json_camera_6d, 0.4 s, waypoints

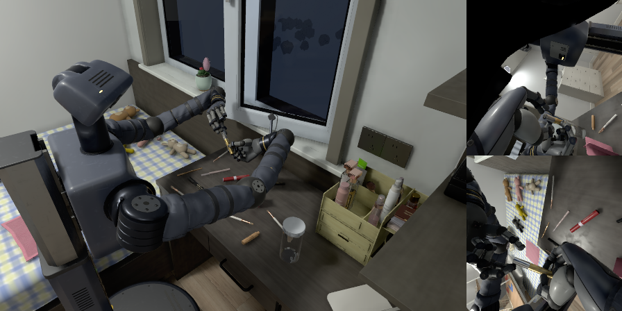R -25 -29 1191, -98 3 -22, -19 38 90, 1, tips 17 34 107, 19 56 107, 6 45 63, -10 43 56, -22 42 51. L -44 -97 1215, 42 87 -27, 43 8 90, 30, tips 15 -24 124, 23 -69 126, 7 -69 125, -10 -39 64, -22 -40 58. Base. Camera 880, 0 -82 -57
{"right": {"position": [-0.025, -0.029, 1.191], "rotation": [-0.110, -0.923, 0.368, -0.191, 0.383, 0.904], "gripper": 0.001, "thumb": [0.017, 0.034, 0.107], "index": [0.019, 0.056, 0.107], "middle": [0.006, 0.045, 0.063], "ring": [-0.010, 0.043, 0.056], "little": [-0.022, 0.042, 0.051]}, "left": {"position": [-0.044, -0.097, 1.215], "rotation": [-0.801, 0.495, 0.337, 0.427, 0.078, 0.901], "gripper": 0.030, "thumb": [0.015, -0.024, 0.124], "index": [0.023, -0.069, 0.126], "middle": [0.007, -0.069, 0.125], "ring": [-0.010, -0.039, 0.064], "little": [-0.022, -0.040, 0.058]}, "base": [0.000, 0.000, 0.000]}

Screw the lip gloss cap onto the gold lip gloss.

{"right": {"position": [-0.024, 0.006, 1.180], "rotation": [-0.202, -0.920, 0.335, -0.017, 0.345, 0.938], "gripper": 0.000, "thumb": [0.019, 0.041, 0.104], "index": [0.020, 0.050, 0.104], "middle": [0.006, 0.045, 0.063], "ring": [-0.010, 0.043, 0.056], "little": [-0.022, 0.042, 0.051]}, "left": {"position": [-0.056, -0.112, 1.241], "rotation": [-0.869, 0.492, 0.050, 0.087, 0.052, 0.995], "gripper": 0.030, "thumb": [0.015, -0.024, 0.124], "index": [0.023, -0.070, 0.126], "middle": [0.006, -0.070, 0.125], "ring": [-0.010, -0.040, 0.066], "little": [-0.022, -0.040, 0.059]}, "base": [0.000, 0.000, 0.000]}
